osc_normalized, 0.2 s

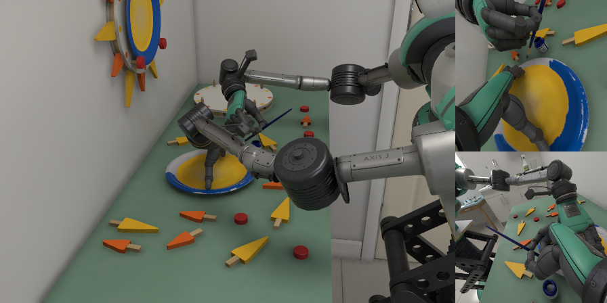R 464 -202 93, -74 31 -60, 35 94 5, 0, tips 17 38 106, 19 54 108, 7 45 62, -10 43 56, -22 42 51. L 576 -133 3, 0 -1 -100, -2 100 -1, 96, tips 15 36 106, 21 -130 107, 4 -130 108, -13 -131 105, -31 -125 83. Base. Camera 331 878 603, 18 -87 -46, -98 -19 -3

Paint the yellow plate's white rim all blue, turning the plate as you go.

[-0.003, -0.003, -0.072, -0.057, -0.115, 0.098, 1.00, 0.000, 0.000, 0.000, 0.000, 0.000, 0.000, 0.000, 0.000, 0.000, 0.000, 0.000, 0.000, 0.000, 0.000, 0.000, 0.000, 0.000, 0.000, 0.000, 0.000, 0.000, -1.00, 0.000, 0.000, 0.000, 0.000, 0.000, 0.000, -0.003, 0.001, -0.006, 0.000, 0.000, 0.000, 0.000, 0.000, 0.000, 0.000, 0.000, 0.000]
